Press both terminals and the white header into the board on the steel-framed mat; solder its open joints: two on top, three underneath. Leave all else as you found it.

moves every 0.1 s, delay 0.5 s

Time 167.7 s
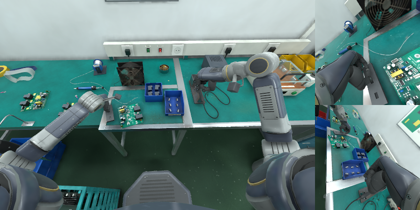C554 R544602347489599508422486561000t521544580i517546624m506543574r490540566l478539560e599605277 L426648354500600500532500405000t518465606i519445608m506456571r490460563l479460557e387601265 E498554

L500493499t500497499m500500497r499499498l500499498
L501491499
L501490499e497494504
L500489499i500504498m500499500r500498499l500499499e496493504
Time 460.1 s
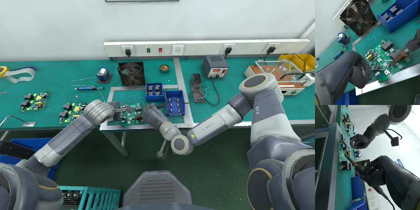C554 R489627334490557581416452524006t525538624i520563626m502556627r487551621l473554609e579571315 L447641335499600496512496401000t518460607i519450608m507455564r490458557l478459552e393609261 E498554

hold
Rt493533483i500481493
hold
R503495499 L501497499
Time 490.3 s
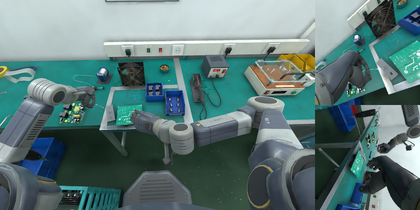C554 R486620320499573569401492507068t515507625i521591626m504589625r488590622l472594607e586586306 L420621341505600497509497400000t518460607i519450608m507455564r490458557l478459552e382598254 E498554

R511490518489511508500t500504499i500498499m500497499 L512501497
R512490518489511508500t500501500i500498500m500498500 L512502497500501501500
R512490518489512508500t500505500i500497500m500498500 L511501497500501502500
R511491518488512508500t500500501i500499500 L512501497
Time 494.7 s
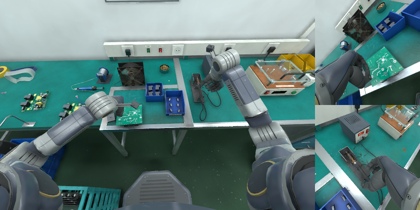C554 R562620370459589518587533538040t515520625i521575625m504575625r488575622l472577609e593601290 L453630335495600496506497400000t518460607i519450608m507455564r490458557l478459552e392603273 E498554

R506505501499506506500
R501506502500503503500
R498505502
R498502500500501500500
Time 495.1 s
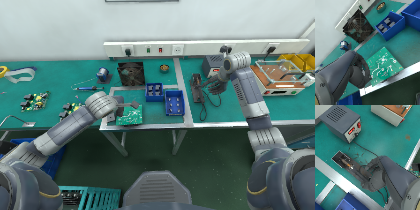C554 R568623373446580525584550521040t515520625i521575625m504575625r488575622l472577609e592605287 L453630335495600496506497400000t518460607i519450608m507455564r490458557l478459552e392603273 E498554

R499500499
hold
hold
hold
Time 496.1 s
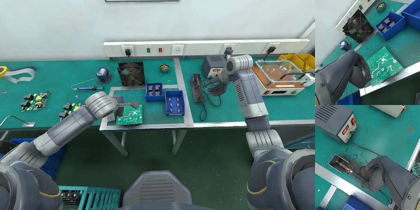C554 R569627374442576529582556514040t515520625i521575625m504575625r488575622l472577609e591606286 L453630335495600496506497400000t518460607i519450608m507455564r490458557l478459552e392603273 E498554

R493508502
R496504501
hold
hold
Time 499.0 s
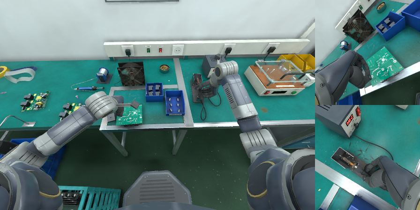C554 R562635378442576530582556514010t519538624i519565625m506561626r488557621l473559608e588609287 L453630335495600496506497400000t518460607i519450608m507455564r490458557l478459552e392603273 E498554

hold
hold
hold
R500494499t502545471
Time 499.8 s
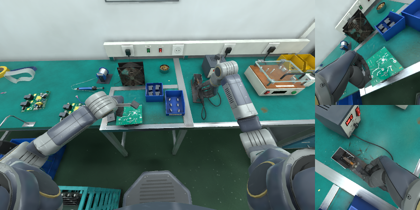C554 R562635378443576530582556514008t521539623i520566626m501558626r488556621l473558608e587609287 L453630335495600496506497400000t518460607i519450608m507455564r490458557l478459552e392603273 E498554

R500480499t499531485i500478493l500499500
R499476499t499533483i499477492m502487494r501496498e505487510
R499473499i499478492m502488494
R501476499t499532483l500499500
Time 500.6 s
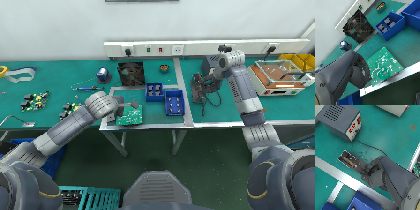C554 R562623378443576530582556514009t521539624i520566626m503559627r488555621l473558609e589603291 L453630335495600496506497400000t518460607i519450608m507455564r490458557l478459552e392603273 E498554

R495490499t498531484l500499500
R490481499500499499500
R485475497502496497500
R483475494505492495500
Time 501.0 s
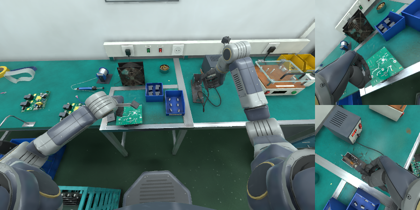C554 R562615377443576530582556514009t522539624i520566626m504559627r488555621l473557609e590600294 L453630335495600496506497400000t518460607i519450608m507455564r490458557l478459552e392603273 E498554

R484483492507489493500e503495501
R487492492508487492500e505499496
R490496492508487491500
R490497492508487491500
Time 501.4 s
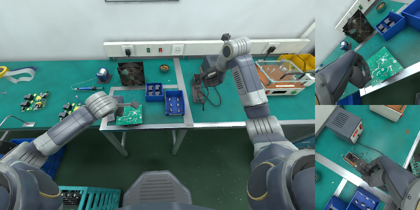C554 R559610377443577529582555515009t521539624i520566626m504559627r488555621l473557609e590597297 L453630335495600496506497400000t518460607i519450608m507455564r490458557l478459552e392603273 E498554

R489497492508486492500
R490497491508486491500
R490497491508487491500
R489496492508487491500
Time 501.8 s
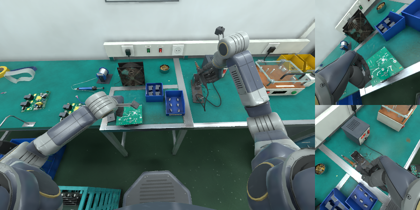C554 R553604375447580528583543534009t521539624i520566626m504559627r488555621l473556609e591597295 L453630335495600496506497400000t518460607i519450608m507455564r490458557l478459552e392603273 E498554

R490496492508486491500e507501493
R490497491508486492500e508501491
R489497491508487492500
R489497491508487491500 L500499499
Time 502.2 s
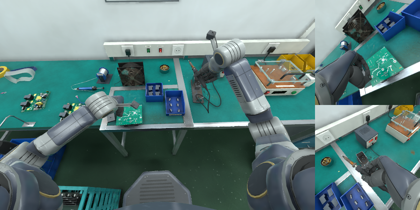C554 R549603371453584528579526555009t521539624i520566626m504559627r488555621l473556609e593599292 L453630335495600496506497400000t518460607i519450608m507455564r490458557l478459552e392603273 E498554

R489497491508486491500
R489496491508486491500
R490496491508487492500
R490497491508487492500
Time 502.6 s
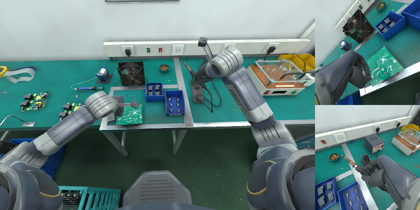C554 R544602368458586529568509573009t521539624i520566626m504559627r488555621l473556609e596600288 L453630335495600496506497400000t518460607i519450608m507455564r490458557l478459552e392603273 E498554

R490497491508486491500e508499491
R490497492508486491500i501479493l500499500e508498491
R490497492508487491500e507499491
R489497491508487491500e506499492
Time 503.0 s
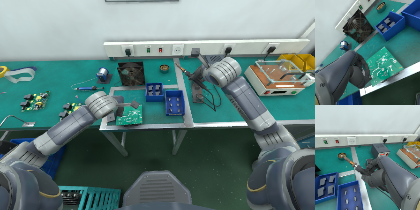C554 R540601365464588531551490585009t521539624i520566626m504559627r488555621l473556609e598601284 L453630335495600496506497400000t518460607i519450608m507455564r490458557l478459552e392603273 E498554

R489497491508486492500e507499491
R490497491508486492500e508498490
R490497491508487491500e508496491
R490497491509487491500e508495492
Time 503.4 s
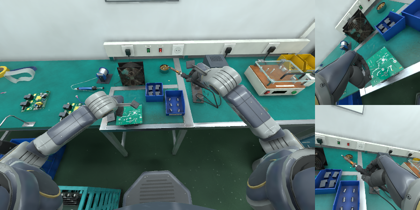C554 R536600362469588535531474592009t522539624i521566626m504559627r488556621l473556609e601601280 L453630335495600496506497400000t518460607i519450608m507455564r490458557l478459552e392603273 E498554

R490497491508486491500e509495492
R490497491508486492500e509493492
R490497491508486492500
R490498491508487491500
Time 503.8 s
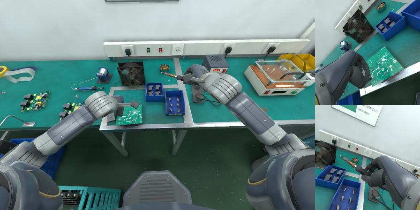C554 R531599358473588540507461592009t522539624i522566626m504559627r488556621l473556609e604600276 L453630335495600496506497400000t518460607i519450608m507455564r490458557l478459552e392603273 E498554

R490497491508487491500
R490497491508486491500
R490497491508486492500
R490498491508487492500
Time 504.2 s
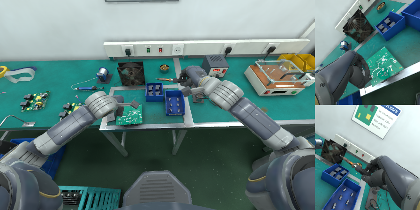C554 R527598355476586546483450585009t522539624i522566626m504559627r488556621l473555609e608597273 L453630335495600496506497400000t518460607i519450608m507455564r490458557l478459552e392603273 E498554

R490498490508487491500
R490497491508486491500
R490497491508486491500t499532484l500499500e510472504
R491497491508487491500e509471505
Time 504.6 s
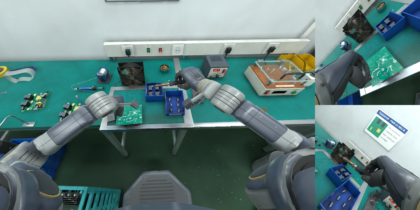C554 R522597352478583551459445572009t522539624i522566626m504559627r488556621l473555609e612591271 L453630335495600496506497400000t518460607i519450608m507455564r490458557l478459552e392603273 E498554

R490498491508487492500e507471506
R490498491508486492500e505470507
R489499491508486491500
R487502492508487492500
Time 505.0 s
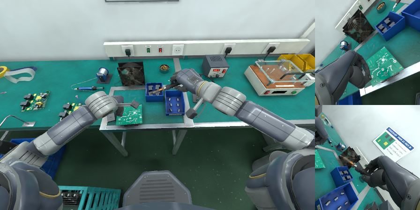C554 R518596349478580556440444557009t522539624i522566626m504559627r488556621l473555609e615585272 L453630335495600496506497400000t518460607i519450608m507455564r490458557l478459552e392603273 E498554

R483510493506490493500
R481518494504493495500
R480521495503496497500
R481523497501498499500
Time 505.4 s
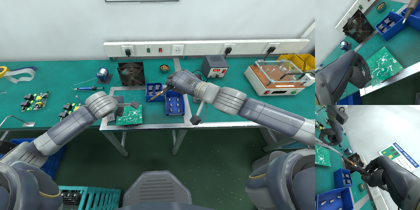C554 R514595345476575561422448534009t522538624i522566626m504559627r488556621l473555609e618569275 L453630335495600496506497400000t518460607i519450608m507455564r490458557l478459552e392603273 E498554

R482524498500499500500
R482523498
R484520498
R488517498
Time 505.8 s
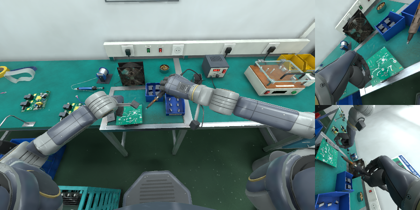C554 R506601343475572564413454518009t522539624i522566626m504559627r488556621l473555609e615574281 L453630335495600496506497400000t518460607i519450608m507455564r490458557l478459552e392603273 E498554

R494513498
R498510498
R500505499
hold
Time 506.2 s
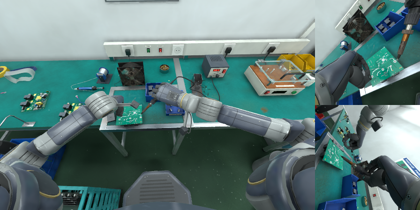C554 R498611343474572564413454517009t522539624i522566626m504559627r488556621l473555609e608589283 L453630335495600496506497400000t518460607i519450608m507455564r490458557l478459552e392603273 E498554

R500499499
hold
hold
R498503499 L502503498
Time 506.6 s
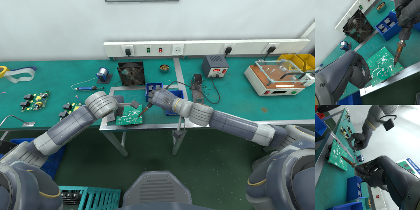C554 R496617342474572564413454517009t522539624i522566626m504559627r488556621l473555609e606594281 L453630335495600496506497400000t518460607i519450608m507455564r490458557l478459552e392603273 E498554

R496507499 L503506497
R496509499 L504507497
R496509500 L504507496
R496508500 L504508496
R496507499 L504508496e500501499
R498504499 L504507497
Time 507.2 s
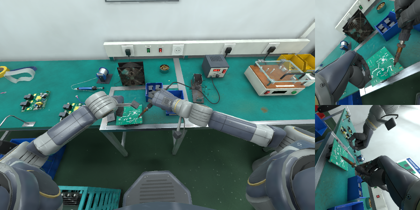C554 R495618342474572564413454517009t522539624i522566626m504559627r488556621l473555609e605595281 L454631335495600496506497400000t518460607i519450608m507455564r490458557l478459552e393604272 E498554

R500501499 L503506497
L503504497
hold
hold
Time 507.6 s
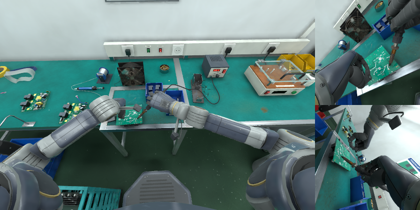C554 R493622343474572564413454517009t522539624i522566626m504559627r488556621l473555609e603598280 L455634334495600496506497400000t518460607i519450608m507455564r490458557l478459552e394605272 E498554

hold
hold
Rt500532483i499480493m500489494l500501500
hold
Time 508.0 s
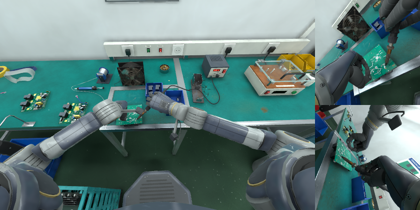C554 R493623343474572564413454517009t522539624i522566626m504559627r488556621l473555609e603599280 L457636333495600496506497400000t518460607i519450608m507455564r490458557l478459552e394605271 E498554

hold
R499502498m501490495l500499500 L501501499
R498505497 L502502499
R499505498 L502503499
R500503499 L502502499
L501501499
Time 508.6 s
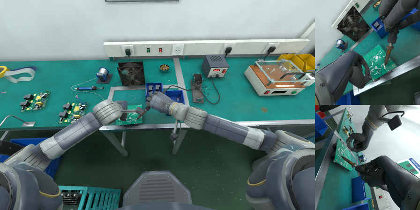C554 R493623343474572564413454517009t522539624i522566626m503559626r488555621l473556609e603599280 L457636333495600496506497400000t518460607i519450608m507455564r490458557l478459552e394605271 E498554

hold
hold
hold
hold
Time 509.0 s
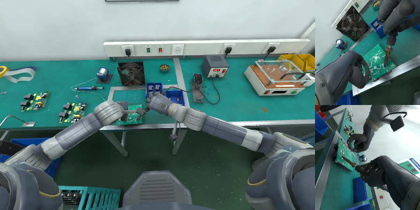C554 R492625342474572564413454517009t523539624i522566626m503559626r488555621l473555609e602601279 L457638333495600496506497400000t518460607i519450608m507455564r490458557l478459552e394606271 E498554

R501499498
R502500498
R502500498
hold
L501500499
L501501499
Rt498532483m501491496l500501500
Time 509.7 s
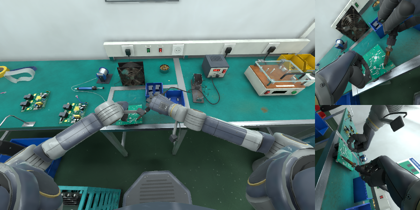C554 R493625342474572564413454517009t523539624i522566626m503559626r488555621l473555609e602601278 L458638333495600496506497400000t518460607i519450608m507455564r490458557l478459552e394606271 E498554

hold
hold
R499499500 L501500499
L502501498
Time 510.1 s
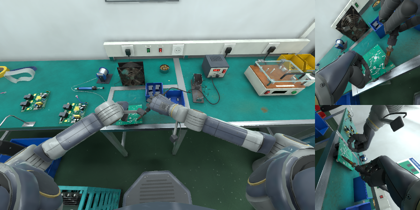C554 R493625342474572564413454517009t523539624i522566626m503559626r488555621l473554609e602601278 L458638333495600496506497400000t518460607i519450608m507455564r490458557l478459552e394606271 E498554

hold
hold
hold
hold
hold
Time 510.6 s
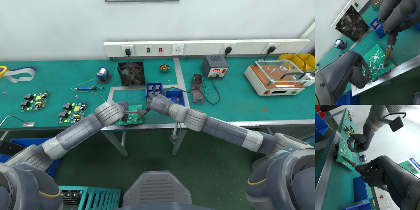C554 R493625342474572564413454517009t522539624i522566626m503559626r488555621l473555609e602601279 L458638332495600496506497400000t518460607i519450608m507455564r490458557l478459552e395606271 E498554

hold
hold
L501500500
R500500500
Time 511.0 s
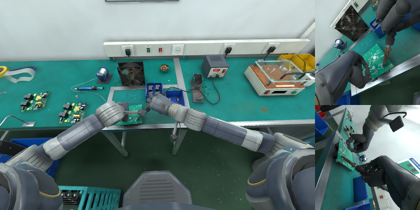C554 R493625342474572564413454517009t522539624i522566626m503559626r488555621l473555609e602601279 L458639332495600496506497400000t518460607i519450608m507455564r490458557l478459552e395606271 E498554

hold
hold
hold
hold
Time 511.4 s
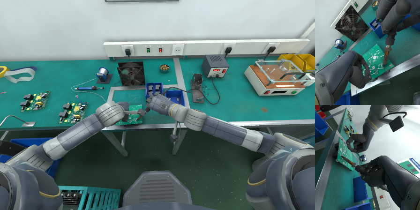C554 R493625342474572564413454517009t522539624i522566626m503559626r488555621l473555609e602601278 L458639332495600496506497400000t518460607i519450608m507455564r490458557l478459552e395606271 E498554

hold
hold
hold
hold
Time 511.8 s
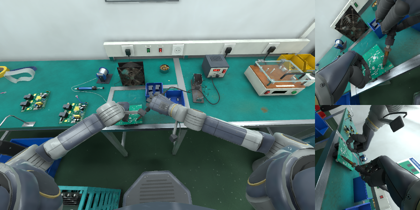C554 R493625342474572564413454517009t522539624i522566626m503559626r488556621l473555609e602601279 L459639332495600496506497400000t518460607i519450608m507455564r490458557l478459552e395607271 E498554

hold
R500499498 L497497499
L494494500
L495493500
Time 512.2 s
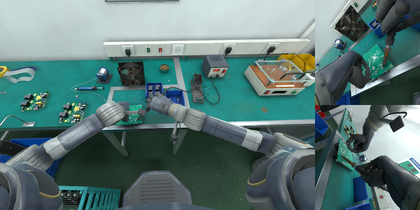C554 R493625342474572564413454517009t522539624i522566626m503559626r488556621l473555609e602601279 L459639332495600496506497400000t518460607i519450608m507455564r490458557l478459552e395607271 E498554

L497494500
hold
R500499499 L499499499
R500496499
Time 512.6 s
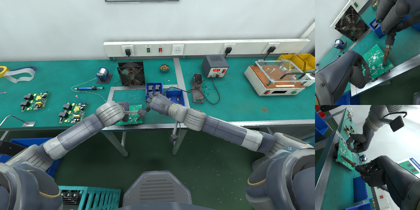C554 R493625342474572564413454517009t522539624i522566626m503559626r488556621l473555609e602601279 L458638332495600496506497400000t518460607i519450608m507455564r490458557l478459552e395606271 E498554

R501494500
R503492501
R505491502
hold
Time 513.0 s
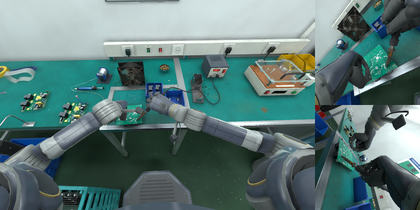C554 R493625342474572564413454517009t522539624i522566626m503559626r488556621l473555609e602601278 L456636333495600496506497400000t518460607i519450608m507455564r490458557l478459552e394606271 E498554

hold
R500499499
hold
Rt497532483i498479493r501497499l500499500
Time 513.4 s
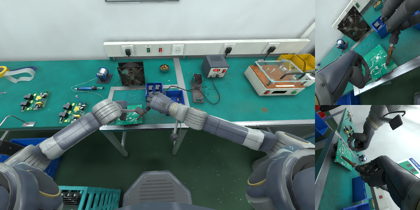C554 R494623343474572564413454517009t522539624i522566626m503559626r488556621l473555609e604598280 L456636333495600496506497400000t518460607i519450608m507455564r490458557l478459552e394606271 E498554

hold
hold
hold
hold
R506501497 L504498498
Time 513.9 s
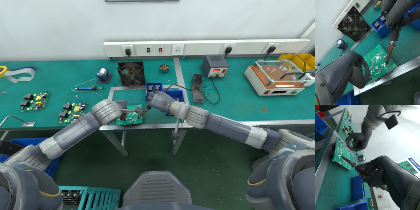C554 R494622343474572564413454517009t522539624i521566626m503559626r488555621l473555609e604597280 L456636333495600496506497400000t518460607i519450608m507455564r490458557l478459552e394606271 E498554

R512502495 L509497498
R513502494 L512498498
R511502494 L513499498
L511501498
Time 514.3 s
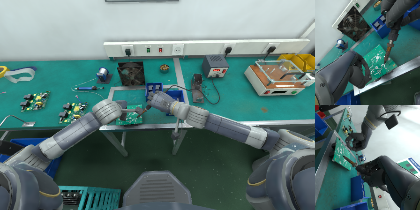C554 R494622343474572564413454517008t522539624i520567626m503559626r488555621l473555609e604597280 L456636333495600496506497400000t518460607i519450608m507455564r490458557l478459552e394606271 E498554

L507503498
R500500499 L503502498
L501500499
hold
